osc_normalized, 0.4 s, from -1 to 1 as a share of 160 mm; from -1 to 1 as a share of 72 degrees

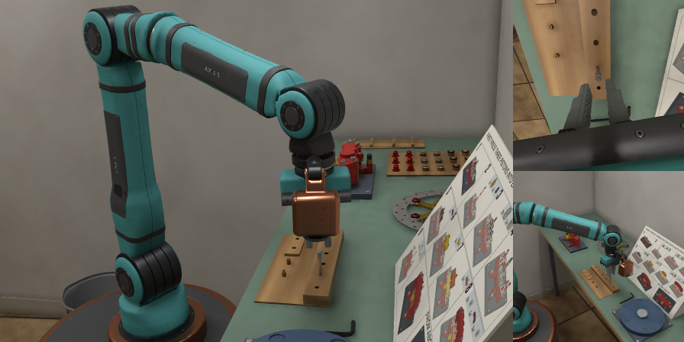R 517 -356 95, 0 0 -100, 100 5 0, 20. Camera 550 -1178 505, -15 94 -32, 99 12 -9

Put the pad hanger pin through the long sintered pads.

[0.009, 0.001, -0.052, 0.000, 0.000, 0.000, 0.64]
